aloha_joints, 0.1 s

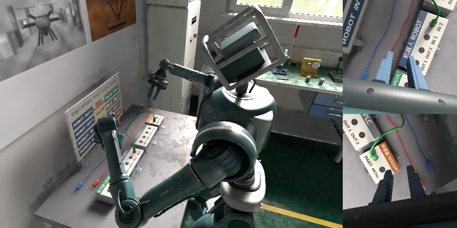R joints 41 61 -26 89 -96 88 -60, 502 -383 969, 24 35 -91, 95 -29 14, 26. L joints 49 30 -40 105 62 -93 149, 501 101 972, 24 -39 -89, -97 -18 -19, 26. Torso joints 410. Base. Camera 74 714 1624, 22 -81 -55, -95 -29 5
[0.858, 0.529, -0.701, 1.825, 1.082, -1.620, 2.600, 0.24, 0.710, 1.073, -0.455, 1.557, -1.671, 1.539, -1.055, 0.24, 0.410, 0.000, 0.000, 0.000]

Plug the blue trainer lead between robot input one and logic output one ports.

[0.964, 0.495, -0.786, 1.712, 1.040, -1.717, 2.520, 0.24, 0.855, 0.991, -0.574, 1.501, -1.833, 1.637, -1.067, 0.24, 0.410, 0.000, 0.000, 0.000]
